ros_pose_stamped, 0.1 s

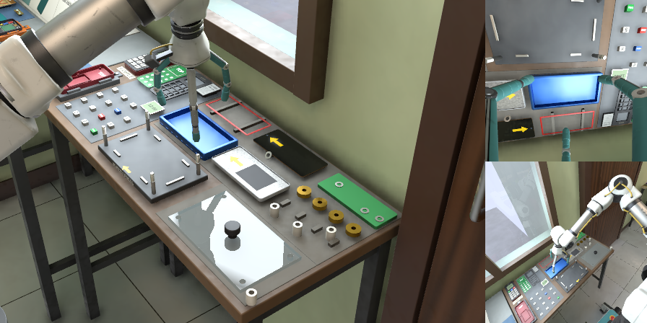R 550 111 69, 11 16 -98, 42 89 19, 136, tips 0 -74 200, 64 37 200, -64 37 199. Base. Camera 42 -926 782, 42 69 -59, 86 -51 1
pose: {position: {x: 0.5501, y: 0.1111, z: 0.0691}, orientation: {x: 0.218, y: 0.971, z: 0.092, w: 0.038}}
gripper: {position: 0.1356}
thumb: {thumb_x: 0.0000, thumb_y: -0.0743, thumb_z: 0.1996}
index: {index_x: 0.0643, index_y: 0.0374, index_z: 0.1998}
middle: {middle_x: -0.0640, middle_y: 0.0368, middle_z: 0.1993}
base: {forward: 0.0000, left: 0.0000, turn_left: 0.000}

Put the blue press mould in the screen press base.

pose: {position: {x: 0.5440, y: 0.1200, z: 0.0424}, orientation: {x: 0.211, y: 0.977, z: 0.012, w: 0.003}}
gripper: {position: 0.1361}
thumb: {thumb_x: 0.0000, thumb_y: -0.0740, thumb_z: 0.2001}
index: {index_x: 0.0646, index_y: 0.0377, index_z: 0.1990}
middle: {middle_x: -0.0641, middle_y: 0.0369, middle_z: 0.1992}
base: {forward: 0.0001, left: 0.0001, turn_left: 0.000}
